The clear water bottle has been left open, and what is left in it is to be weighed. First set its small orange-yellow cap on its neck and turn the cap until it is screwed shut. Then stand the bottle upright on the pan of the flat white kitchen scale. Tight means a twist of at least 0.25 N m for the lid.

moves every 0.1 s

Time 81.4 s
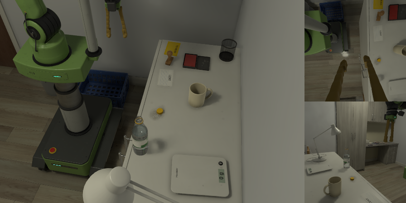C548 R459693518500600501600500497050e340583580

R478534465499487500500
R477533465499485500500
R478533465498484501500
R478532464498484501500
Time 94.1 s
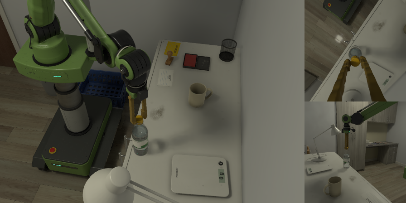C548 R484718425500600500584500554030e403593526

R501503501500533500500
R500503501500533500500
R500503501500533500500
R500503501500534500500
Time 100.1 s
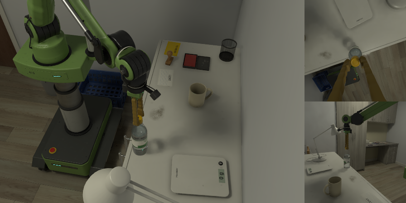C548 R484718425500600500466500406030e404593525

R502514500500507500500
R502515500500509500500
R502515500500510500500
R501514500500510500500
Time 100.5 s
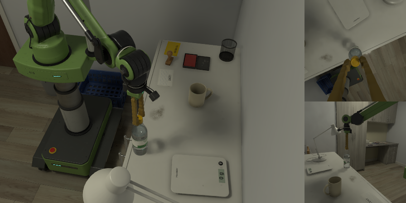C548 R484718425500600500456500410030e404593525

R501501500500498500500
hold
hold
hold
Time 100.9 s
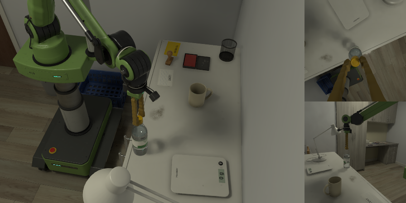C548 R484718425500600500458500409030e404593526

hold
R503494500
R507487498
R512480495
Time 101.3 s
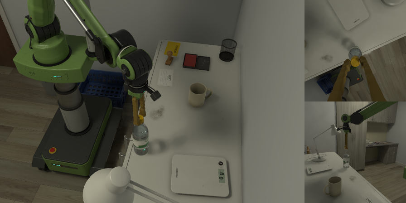C548 R485717424500600500458500409030e404593526

R518476491
R529477486
R537482482
R542491479
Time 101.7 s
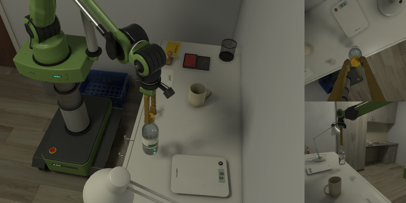C548 R497707418499600501458500409030e410597521

R544496478
R543498478
R543498478
R543499478
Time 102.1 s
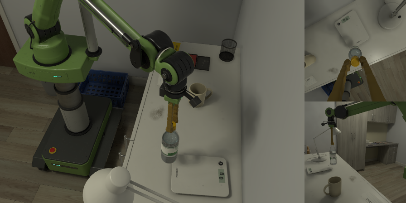C548 R516706407499600501458500409030e423609510

R543499479
R538499481
R533501483
R526505487
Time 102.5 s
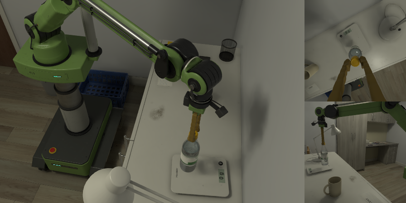C548 R533707397499600501458500409030e436624501

R520507491
R512509496
R505509499
R501506501
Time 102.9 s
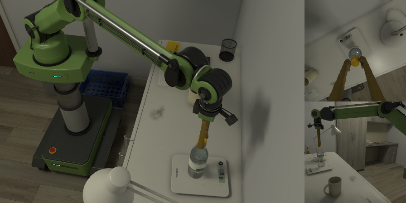C548 R539712394500600500458500409030e440632497

R500503501
R500502501
hold
R500499501
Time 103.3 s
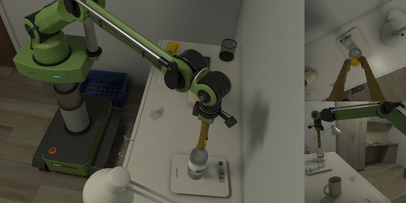C548 R539714394500600500458500409030e440632497

hold
hold
R500498502
R500499502
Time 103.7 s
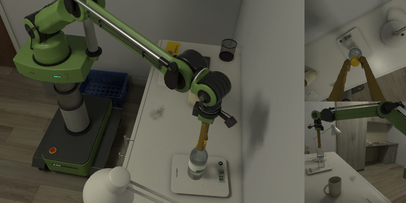C548 R539714394500600500458500409030e440632497

R500500501
R500498501
hold
hold
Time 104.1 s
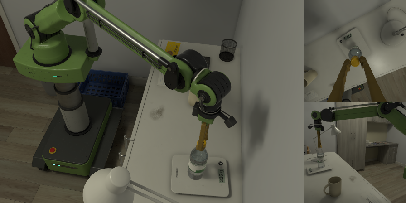C548 R539714394500600500458500409030e440632497

hold
hold
hold
R500499501500500500520
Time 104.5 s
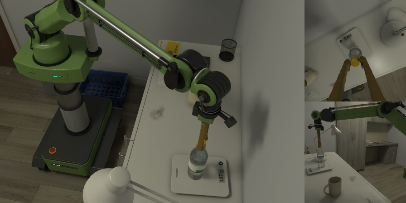C548 R539714394500600500458500409030e440632497

hold
hold
hold
hold
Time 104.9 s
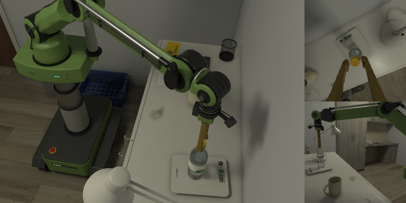C548 R539714394500600500458500409043e440632497

hold
R501498502500500500510
R501493502
R500487501
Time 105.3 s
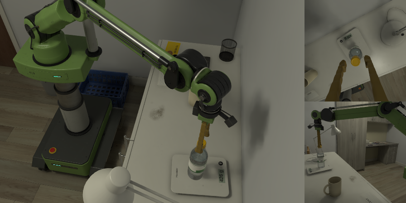C548 R539713394500600500458500409060e440632497

R500480501
R499474502
R495469506
R491467510
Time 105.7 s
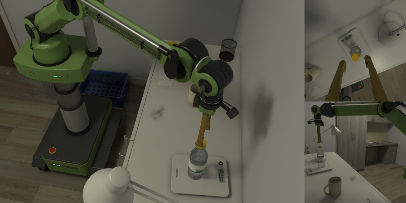C548 R538702395500600501458500409060e439630498

R489472513
R488480514
R489486512
R491489509
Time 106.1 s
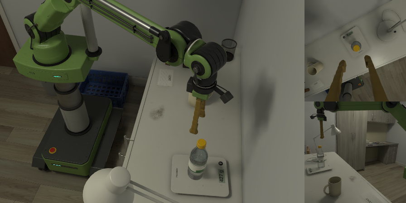C548 R533693400500600500458500409060e434620504

R495494505
hold
hold
hold
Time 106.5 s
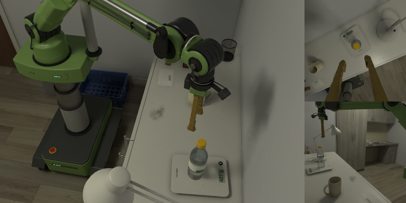C548 R532691401500600500458500409060e432619505

hold
hold
hold
hold
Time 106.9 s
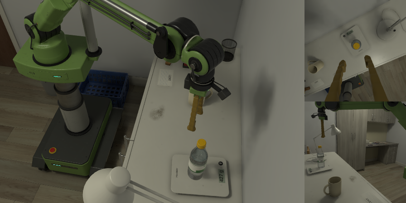C548 R532691401500600500458500409060e432619505

hold
hold
hold
hold
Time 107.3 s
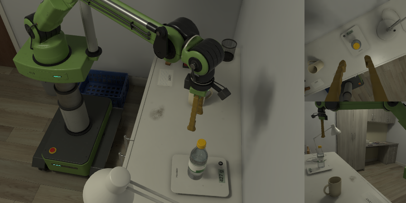C548 R532691401500600500458500409060e432619505

done
